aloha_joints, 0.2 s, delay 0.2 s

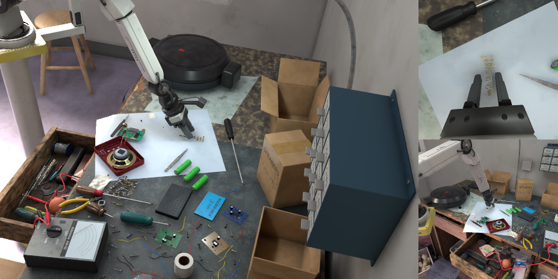R joints -41 67 87 -51 -7 -138, 537 392 24, 33 41 -85, 78 -63 0, 25. Camera 1425 -192 926, -60 45 -66, 54 84 8
[-0.712, 1.164, 1.514, -0.883, -0.125, -2.411, 0.37]

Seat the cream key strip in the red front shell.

[-0.713, 1.192, 1.491, -0.845, -0.128, -2.449, 0.37]
